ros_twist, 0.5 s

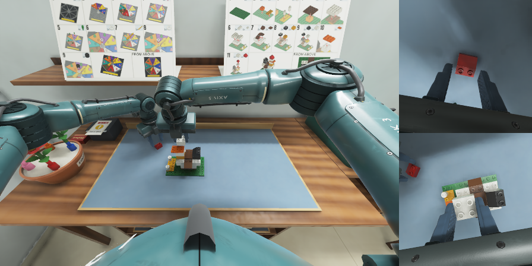R 458 67 172, 27 -1 -96, -2 -100 0, 30. L 564 207 52, 1 0 -100, 73 -68 1, 41. Base. Head 0 42. Camera 113 0 510, 74 0 -67, 0 -100 0

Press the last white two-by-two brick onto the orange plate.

right_twist: {linear: {x: -0.015, y: 0.017, z: -0.031}, angular: {x: 0.00, y: 0.00, z: 0.00}}
right_gripper: {position: 0.001}
left_twist: {linear: {x: 0.000, y: 0.000, z: 0.000}, angular: {x: 0.00, y: 0.00, z: 0.00}}
left_gripper: {position: 0.041}
cmd_vel: {linear: {x: 0.000, y: 0.000}, angular: {z: 0.000}}
head: {pan: 0.00, tilt: 0.00}
